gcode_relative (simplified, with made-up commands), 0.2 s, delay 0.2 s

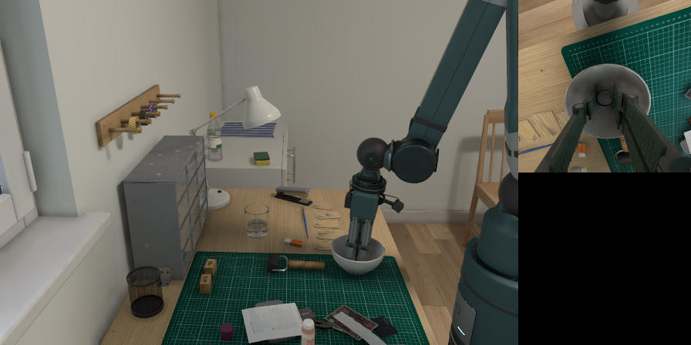R 401 -115 797, 6 -2 -100, 29 96 0, 37. Camera 598 989 1474, 7 -93 -36, -100 -7 -1

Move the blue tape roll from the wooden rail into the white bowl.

G91 G1 X0.0 Y0.0 Z0.0 A0.0 B0.0 C0.0 S53.2
